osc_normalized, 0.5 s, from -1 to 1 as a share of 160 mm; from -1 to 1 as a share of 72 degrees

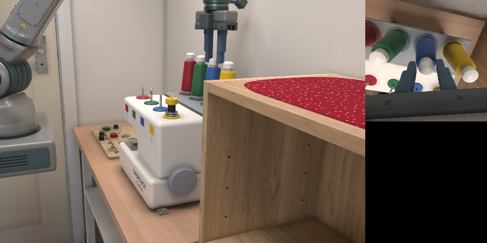R 581 -231 1054, 0 -1 -100, 30 -95 1, 32. Camera 114 -1116 1160, 38 88 -27, 92 -39 2

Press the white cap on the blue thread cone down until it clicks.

[0.003, -0.002, 0.011, 0.002, 0.002, -0.001, 0.35]
